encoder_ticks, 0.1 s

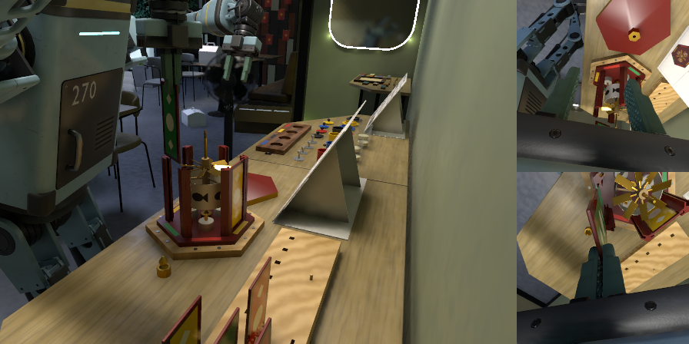R joints 130 31 -91 125 117 -89 -39, 302 -94 351, 0 -2 -100, 74 67 -1, 3. L joints 128 78 -103 110 -57 93 -74, 357 354 320, -13 -40 -91, 95 -32 1, 50. Torso joints 497. Base. Camera 532 -796 468, -7 93 -37, 99 9 4
3525,2403,1014,3466,3375,1035,1601,3,3504,2938,874,3301,1399,3101,1201,50,497,0,0,2048

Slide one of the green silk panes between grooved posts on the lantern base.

3518,2375,1021,3458,3373,1044,1604,0,3504,2938,874,3302,1399,3100,1202,50,497,0,0,2048
